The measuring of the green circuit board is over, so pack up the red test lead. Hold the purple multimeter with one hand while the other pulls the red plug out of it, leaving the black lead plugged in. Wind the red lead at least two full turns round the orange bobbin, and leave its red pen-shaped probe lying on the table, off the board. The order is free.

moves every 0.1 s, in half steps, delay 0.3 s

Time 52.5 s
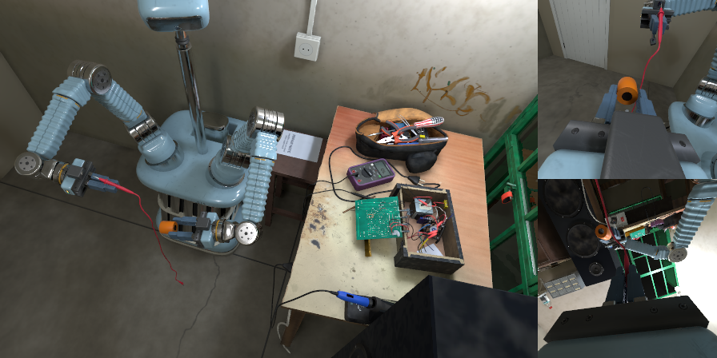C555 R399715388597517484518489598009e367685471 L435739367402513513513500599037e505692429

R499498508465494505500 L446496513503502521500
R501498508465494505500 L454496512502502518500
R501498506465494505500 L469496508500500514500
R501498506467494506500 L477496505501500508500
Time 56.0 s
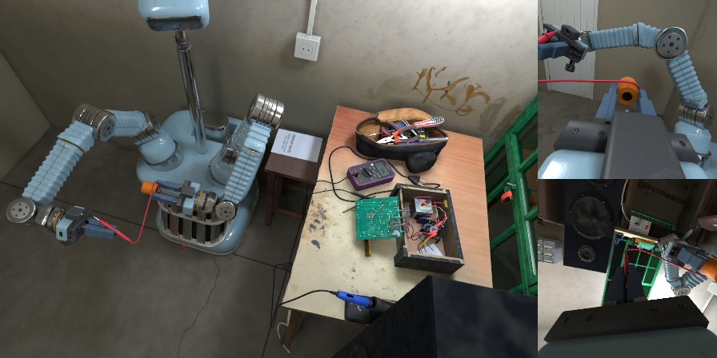C555 R403725354597517485507541591009e374703437 L419731399403483516516500599037e505687442

R482598542e484504498 L512394469
R488590559e485494508 L508402455
R494574578e491482519 L504418440
R500562591e499474524 L499434429
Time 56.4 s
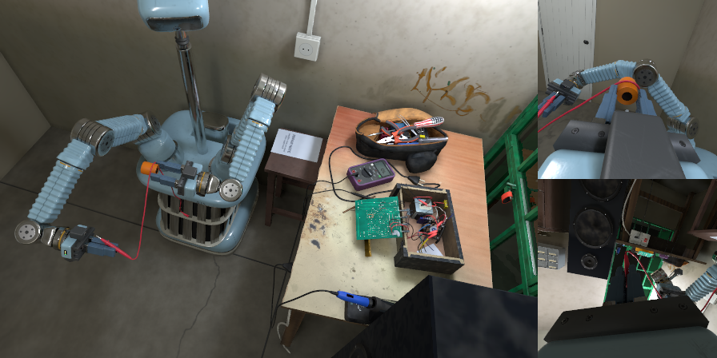C555 R398747352597517484508542591009e372710430 L424710401403484517517500599037e507685458

R507544602e500466532 L496448421
R512534608502498502500e499462538 L491460414
R515516613510500499500e500458548 L488478410
R519498614518502498500e500452559 L484496409
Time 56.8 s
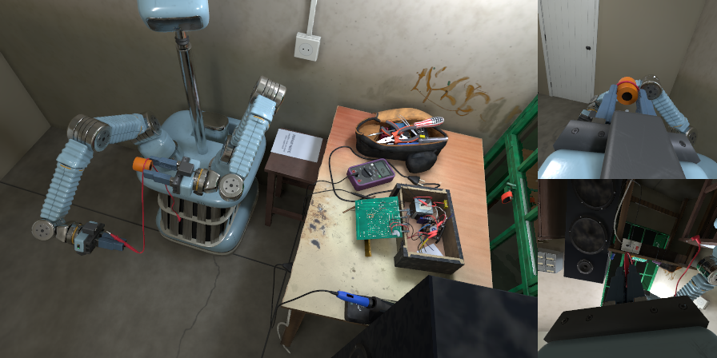C555 R396763366597517483509542590009e370707434 L425693389403483517517500598037e506685454

R530480609523502497500e500448573 L482514409
R541466604525500497500e501446585 L479528413
R550458593525500497500e500450595 L478542420
R559450585523502497500e495452602 L477550428
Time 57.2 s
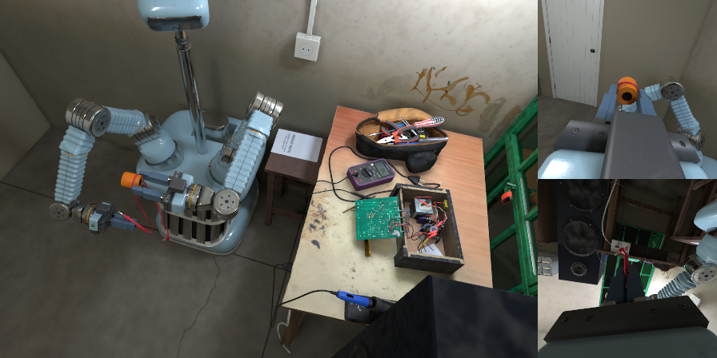C555 R399768387597517483510536593009e369698444 L423689372403483517518500598037e503688438

R565440575523502497500 L476562434
R564430567523502497500 L478570439
R553418557525504497500 L477580448
R542406552525504495500 L475588456
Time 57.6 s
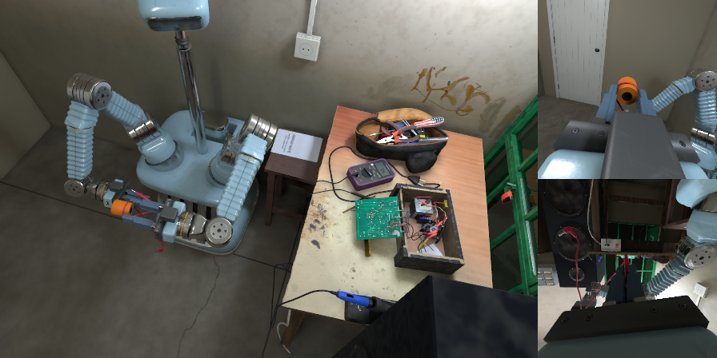C555 R409761406597517483513521597009e369688462 L418696355403483517518500598037e499694421

R529396540527504493500 L476598469
R523388527527504493500 L477604479
R513386508527504495500 L479606493
R507384495527504495500 L481606508
